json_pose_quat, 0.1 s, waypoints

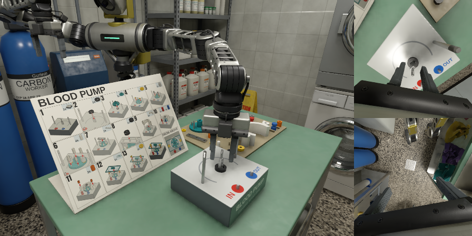R 295 -172 314, 0 0 -100, 0 100 0, 110. L 507 551 112, 0 0 -100, -6 100 0, 38. Base. Camera 1026 580 440, -88 -26 -40, -29 96 1
{"right": {"position": [0.295, -0.172, 0.314], "rotation": [0.001, 0.001, 1.000, 0.000], "gripper": 0.110}, "left": {"position": [0.507, 0.551, 0.112], "rotation": [0.001, -0.032, 0.999, 0.000], "gripper": 0.038}, "base": [0.000, 0.000, 0.000]}

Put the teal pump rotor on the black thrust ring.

{"right": {"position": [0.296, -0.172, 0.315]}, "left": {"position": [0.488, 0.545, 0.147], "rotation": [0.001, -0.028, 1.000, 0.000], "gripper": 0.034}}
